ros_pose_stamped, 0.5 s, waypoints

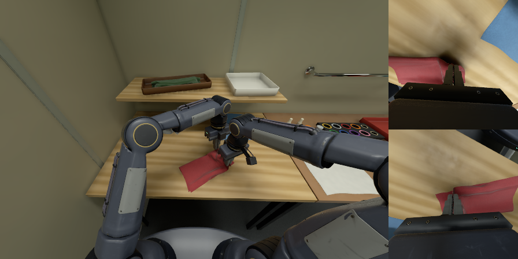R 385 -152 53, 4 4 -100, -43 90 1, 2. L 478 -111 52, -11 -4 -99, 43 -90 -1, 2. Base. Head 0 42. Camera 56 -1 549, 74 0 -67, 0 -100 0
right_pose: {position: {x: 0.3852, y: -0.1516, z: 0.0527}, orientation: {x: -0.220, y: 0.975, z: 0.013, w: 0.025}}
right_gripper: {position: 0.0023}
left_pose: {position: {x: 0.4777, y: -0.1109, z: 0.0524}, orientation: {x: 0.973, y: 0.221, z: -0.058, w: 0.006}}
left_gripper: {position: 0.0019}
base: {forward: 0.0000, left: 0.0000, turn_left: 0.000}
head: {pan: -0.001, tilt: 0.735}

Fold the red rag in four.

right_pose: {position: {x: 0.3628, y: -0.1066, z: 0.0916}, orientation: {x: -0.220, y: 0.975, z: 0.007, w: 0.033}}
right_gripper: {position: 0.0042}
left_pose: {position: {x: 0.4547, y: -0.0644, z: 0.0908}, orientation: {x: 0.974, y: 0.221, z: -0.041, w: 0.010}}
left_gripper: {position: 0.0039}
head: {pan: -0.001, tilt: 0.736}
